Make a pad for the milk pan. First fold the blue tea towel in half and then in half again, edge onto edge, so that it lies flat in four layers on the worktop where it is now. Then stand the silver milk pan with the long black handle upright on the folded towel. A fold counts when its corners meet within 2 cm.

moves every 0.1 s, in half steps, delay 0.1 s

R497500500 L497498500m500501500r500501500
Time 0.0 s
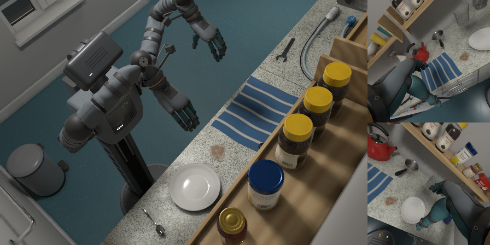C555 R465710400500600500576500436096t515488623i521606624m504606625r487607622l472604602e395680375 L487719478500600500423500564096t515512623i521394624m504394625r487393622l472396602e439713535

Rt500506501i500494501m500494500r500494500l500496502 L502512489t500494501i500506501m500506500r500506500l500504502
Rt500511501i500489501m500488500r500488500l500491504 L511530474t500489501i500511501m500512500r500512500l500509504
Rt500511501i500488501m500488500r500488500 L519548458t500488501i500512501m500512500r500512500
Rt500512500i500488500m500488500r500488500 L525562449500498500500t500491500m500506500r500506500l500505502
Rt500512500i500489500m500488500r500488500l501495503 L527570443t500488501i500505501m500502500r500505500l501505502
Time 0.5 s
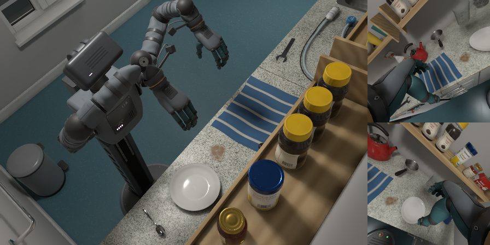C555 R466710400499600500576500436080t515499624i521594626m504595625r488595622l472596606e396680375 L491727471500600500423500564080t515501624i521406626m504406625r488405622l472404606e442714534

Rt500512500i500489500m500488500r500488500l501491503 L529570441499498498500t500498500i500501500m500503500r500503500l501504502
Rt500512500i500489500m500488500r500488500l501487503 L529570441t500493500i500502500m500502500r500504500
Rt500506500i500498500m500499500r500495500 L527570443t501482499i500508500m500506500l500501501
Rt501518498i500492499m500497499r500496500l500492500 L529570441499498498500t500501500i500502500m500503500
Rt500501500i500498500m500497500l500498500 L529570441
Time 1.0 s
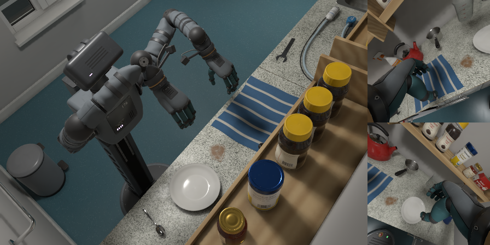C555 R466710400499600500576500436051t515515624i521580626m504581625r488579622l473582610e396680375 L500748455500600500422500563058t516485625i521413626m504410625r488410622l473408608e453717530

Rt500506499i500494499l500498500 L529570441i500497499
Rt499494500i500501500 L530570443500498497500
Rt500497500 L528572444
L526574448
L522580456
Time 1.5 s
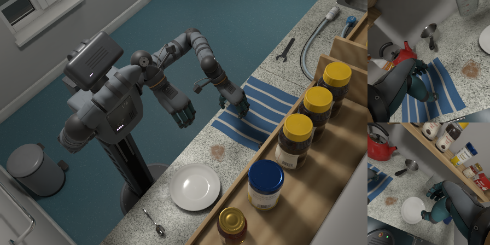C555 R466710400499600500576500436044t515518624i521577625m504577625r488578622l473580609e396680375 L508768439500600499422500562069t515495625i521411625m504411625r488410622l473408608e472735519

R493498500 L517582465499498498500
L511576474
L506568485
R497500500 L503554490
L501540492
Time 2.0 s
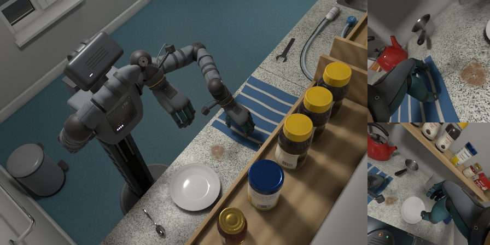C555 R465709400500600500576500435045t515517624i521577625m504577625r488578622l473580610e395680375 L513789431500600499421501561069t515495625i521411625m504411625r488410622l473408608e475749512

L499522496
L497508500
hold
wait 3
L497496500
R493498500
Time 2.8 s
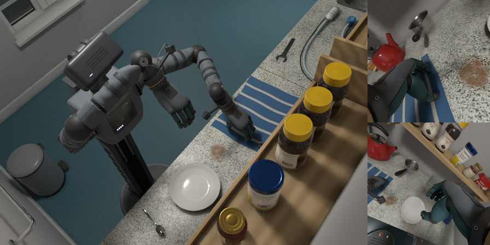C555 R465710400499600500576500436045t515517624i521577625m504577625r488578622l473580610e395680375 L513794431501600499421501561069t515495625i521411625m504411625r488410622l473408608e475752511

L494496499
hold
R494500499
hold
hold
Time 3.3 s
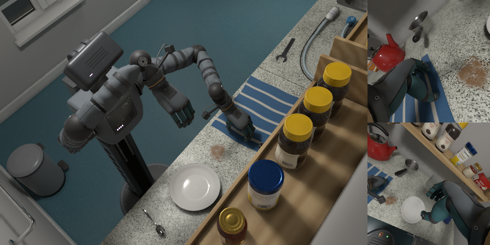C555 R465709400499600500576500436045t515517624i521577625m504577625r488578622l473580610e395680375 L513793431501600499421501561069t515495625i521411625m504411625r488410622l473408608e475752511

L498502501
hold
L497502500
L495502496
L484502485
L473500470
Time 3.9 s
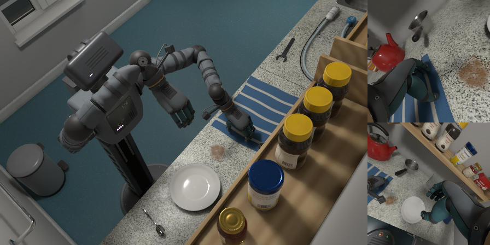C555 R465709400499600500576500436045t515517624i521577625m504577625r488578622l473580610e395680375 L513794430501600499421501561069t515495625i521411625m504411625r488410622l473408608e475752511

L467500462
L463500460
L463500460
L463502460
L465502459
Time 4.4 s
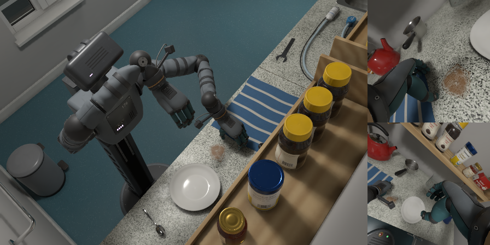C555 R465709400499600500576500435045t515517624i521577625m504577625r488578622l473580610e395680375 L504794421501600499421501561069t515495625i521411625m504411625r488410622l472408608e477760502

L465500459
L463500460
L464502462
L471502467
L477502475
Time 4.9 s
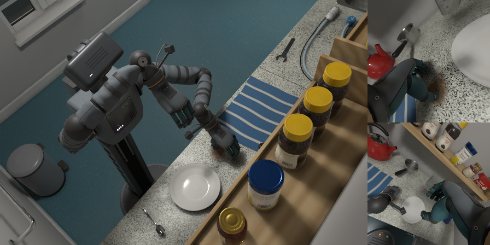C555 R465709400499600500576500435045t515517624i521577625m504577625r488578622l473580610e395680375 L495795410501600499421501561069t515495625i521411625m504411625r488410622l472408608e479768490

L488500487
L495498496
hold
hold
L507480512
